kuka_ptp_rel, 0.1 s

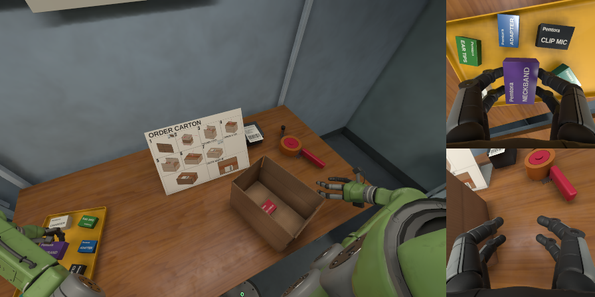R joints 67 -11 50 59 90 -122 66, 406 -491 114, 66 33 -68, 22 -94 -25, 56, tips 18 -36 146, 18 36 147, -18 36 147, -18 -36 147. L joints 51 -3 45 64 51 -135 -10, 359 535 84, 1 0 -100, -99 17 -1, 48, tips 18 32 147, 18 -32 147, -18 -32 147, -18 32 147. Torso joints 722. Base. Camera 107 -14 804, 63 -11 -77, -18 -98 0

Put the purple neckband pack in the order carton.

R: PTP_REL {A1 0.06, A2 0.13, A3 -0.08, A4 -0.12, A5 0.03, A6 -0.01, A7 -0.06}
R: GRIP(55.4)
L: PTP_REL {A1 -1.95, A2 -3.55, A3 3.00, A4 1.57, A5 2.19, A6 -1.58, A7 2.40}
L: GRIP(33.3)
